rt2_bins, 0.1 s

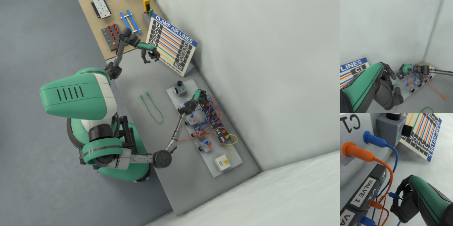R 713 44 123, 92 -6 -38, 7 100 0, 1, tips 18 35 106, 19 56 108, 6 46 63, -11 43 55, -22 42 51. L 411 257 324, 8 -70 -71, -98 9 -20, 12, tips 17 -28 106, 17 -67 108, 7 -44 74, -10 -40 66, -21 -39 59. Base. Camera 304 -496 1425, 10 35 -93, 96 -27 0

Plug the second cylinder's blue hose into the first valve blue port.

0 128 128 128 128 128 128 254 127 125 130 127 131 130 128 128 128 128 128 128 128 128 127 128 128 128 128 128 128 222 128 128 128 128 128 128 128 128 128 128 128 128 128 128 128 128 128 128
